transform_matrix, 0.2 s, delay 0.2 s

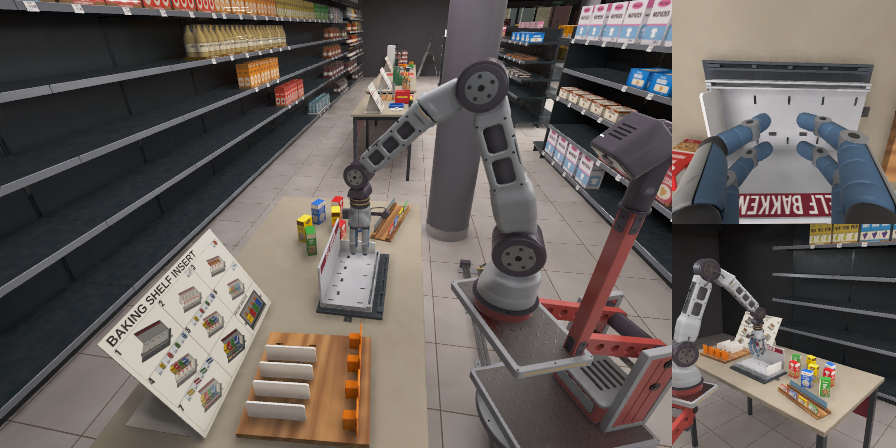R 673 -226 134, 0 2 -100, 31 95 2, 28, tips 19 -22 147, 18 22 146, -18 22 146, -18 -22 147. Base. Camera 880 684 747, -13 -86 -49, -99 16 -4
matrix: -0.952 0.307 0.003 0.673 0.307 0.952 0.023 -0.226 0.005 0.023 -1.000 0.134; gripper: 0.028; thumb: 0.019 -0.022 0.147; index: 0.018 0.022 0.146; middle: -0.018 0.022 0.146; ring: -0.018 -0.022 0.147
base: 0.000 0.000 0.000

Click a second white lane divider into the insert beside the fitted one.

matrix: -0.955 0.295 0.002 0.723 0.295 0.955 0.021 -0.139 0.005 0.020 -1.000 0.126; index: 0.018 0.023 0.147
